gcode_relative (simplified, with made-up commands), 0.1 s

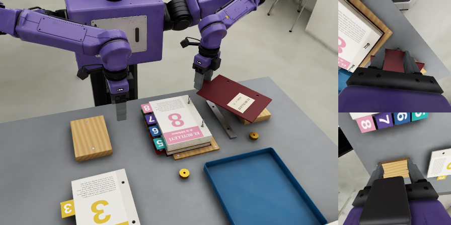R 434 -77 129, 0 0 -100, 100 -1 0, 68. L 345 247 98, 0 -1 -100, -53 85 -1, 49. Base. Camera 1090 -183 726, -68 28 -68, 33 94 6

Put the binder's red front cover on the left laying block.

T1 G91 G1 X-9.5 Y17.7 Z-2.6 A-0.1 B-0.1 C-0.4 S60.6
T2 G91 G1 X1.3 Y11.7 Z-12.9 A-0.1 B-0.1 C2.6 S39.2
